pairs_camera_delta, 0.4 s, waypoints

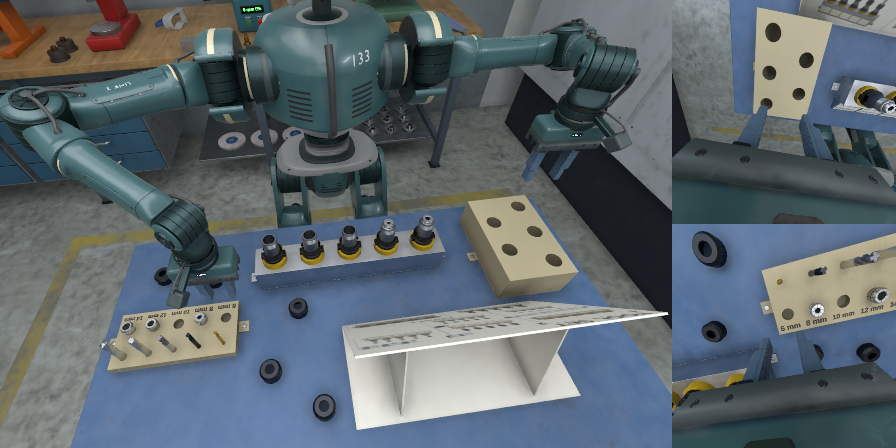R -231 138 663, 3 65 76, -99 11 -6, 34. L 411 -102 661, 3 64 77, -100 6 -2, 46. Base. Camera 690, -3 -64 -77

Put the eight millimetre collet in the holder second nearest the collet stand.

R: position x=-57 y=+47 z=+22 rotation rx=+0.3 ry=+0.1 rz=+0.0 grip=+1 | L: position x=-1 y=+0 z=+0 | base forward=+0 left=+0 turn_left=+0.0
